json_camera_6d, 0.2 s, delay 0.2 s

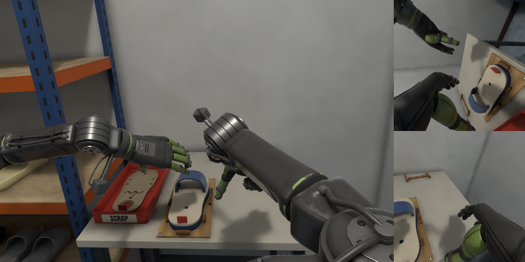R 93 133 680, -19 78 59, 83 -19 53, 85, tips 15 -3 124, 23 96 125, 6 97 125, -10 40 66, -21 39 60. L -84 99 751, 13 40 90, -99 2 14, 96, tips 15 11 123, 21 -104 125, 3 -105 125, -12 -105 122, -28 -103 103. Base. Camera 1299, -8 -94 -33
{"right": {"position": [0.093, 0.133, 0.680], "rotation": [-0.527, -0.591, 0.611, 0.828, -0.192, 0.528], "gripper": 0.085, "thumb": [0.015, -0.003, 0.124], "index": [0.023, 0.096, 0.125], "middle": [0.006, 0.097, 0.125], "ring": [-0.010, 0.040, 0.066], "little": [-0.021, 0.039, 0.060]}, "left": {"position": [-0.084, 0.099, 0.751], "rotation": [-0.040, 0.914, -0.403, -0.990, 0.018, 0.138], "gripper": 0.096, "thumb": [0.015, 0.011, 0.123], "index": [0.021, -0.104, 0.125], "middle": [0.003, -0.105, 0.125], "ring": [-0.012, -0.105, 0.122], "little": [-0.028, -0.103, 0.103]}, "base": [0.000, 0.000, 0.000]}

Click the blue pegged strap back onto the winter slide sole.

{"done": true}
